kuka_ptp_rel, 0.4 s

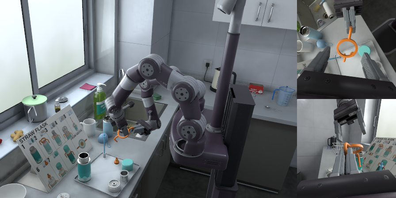R joints 23 72 33 98 -94 -105 142, 360 -81 208, 41 87 26, 85 -47 24, 7. L joints -12 17 36 95 54 42 7, 407 -8 260, -6 -54 -84, -65 66 -38, 78. Torso joints 836. Base. Camera 104 1162 995, 13 -90 -42, -98 -18 6

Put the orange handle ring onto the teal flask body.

R: PTP_REL {A1 -0.02, A2 0.02, A3 -0.04, A4 -0.04, A5 0.04, A6 -0.01, A7 0.08}
R: GRIP(0.0)
L: PTP_REL {A1 -0.24, A2 3.90, A3 0.97, A4 -3.00, A5 1.95, A6 0.97, A7 -2.35}
